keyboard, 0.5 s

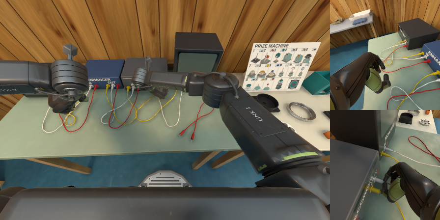R -37 483 484, -22 85 48, 97 26 -1, 0, tips 17 37 107, 20 54 109, 6 45 63, -10 43 56, -22 42 51. L -339 345 290, -8 91 40, 98 0 19, 7, tips 18 -31 107, 18 -63 108, 6 -43 74, -10 -40 66, -22 -39 60. Base. Head 0 54. Camera 1325, 0 81 59, 100 0 0

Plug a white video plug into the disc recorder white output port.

R> w1 L> w1 x1
